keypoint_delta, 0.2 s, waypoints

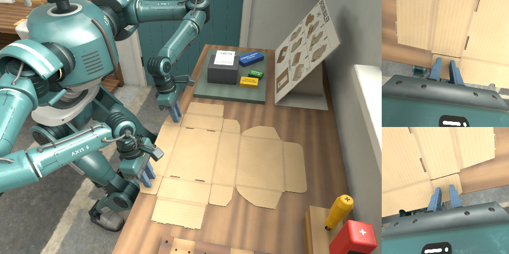R -145 664 482, 21 98 -5, -26 0 -97, 20. L -73 664 758, 21 98 -5, -24 0 -97, 20. Base. Camera 1430, -2 69 73, 100 4 0

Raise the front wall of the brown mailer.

R500490503497500500497500500 L497490500497500498500500507 B500500500
